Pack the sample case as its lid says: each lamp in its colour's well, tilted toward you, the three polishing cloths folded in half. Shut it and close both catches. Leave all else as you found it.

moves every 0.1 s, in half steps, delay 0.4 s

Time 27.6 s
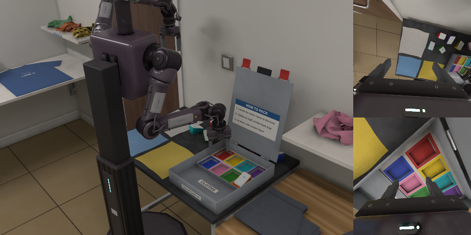C529 R538761641500600500599500517071e458703607 L486668767500600500573500431110e412585757

R479500551502464501500e531506495
R481498552503462500500e533508499
R481498552501462498500e530508502
R479500551500464500500e530508505
R479498551502464501500
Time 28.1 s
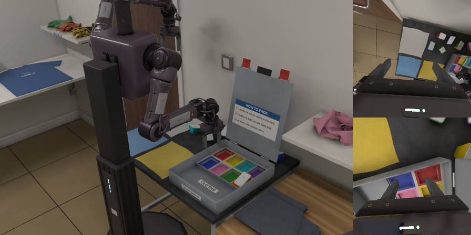C529 R532761654500600499588500547071e463703601 L486668767500600500573500431110e412585757

R479498551502464501500
R479498551500464500500
R479498551500464500500
R479500551502464501500
R481500552502464501500
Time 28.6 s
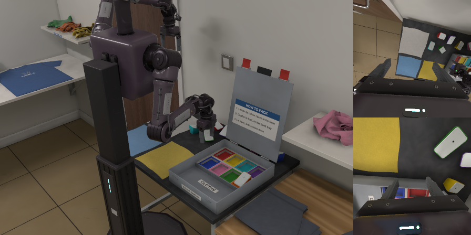C529 R526761670500600500563500577071e471705601 L486668767500600500573500431110e412585757

R481500555501464498500
R484500558501464498500
R487504560502464501500
R489506565502464501500
R490506566500464500500
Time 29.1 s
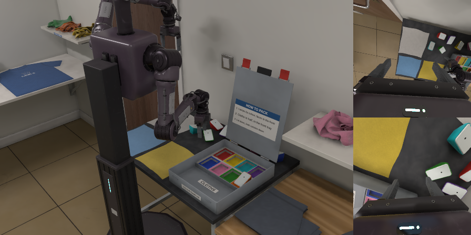C529 R521761685499600500533501595071e478707607 L486668767500600500573500431110e411585757

R492504564500464500500
R492504564502464501500
R490506566503464500500
R490506566501464498500
R490506563500464500500
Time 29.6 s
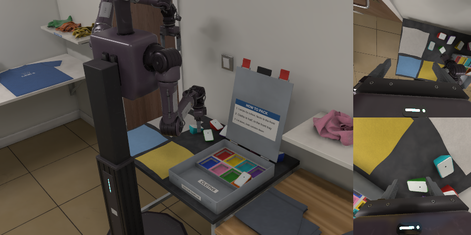C529 R518763701500600500501500600071e484709620 L486668767500600500573500431110e411585757

R491516559502466501500
R494532553502470501500
R497548531503482500500
R499556507
R500550494
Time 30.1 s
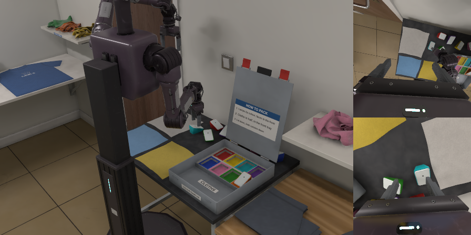C529 R515765722500600499463501593071e487708636 L486668767500600500573500431110e411585757

R501534496500500500500
R500516497
hold
hold
R500500497500500500497
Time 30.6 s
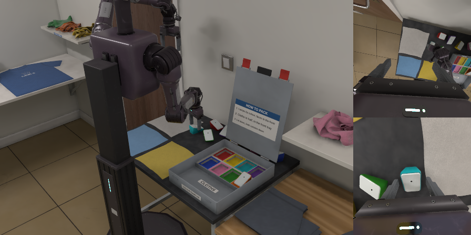C529 R514778729500600500450500586071e489707643 L486668767500600500573500431110e411585757

hold
hold
hold
hold
R500498497501500498497
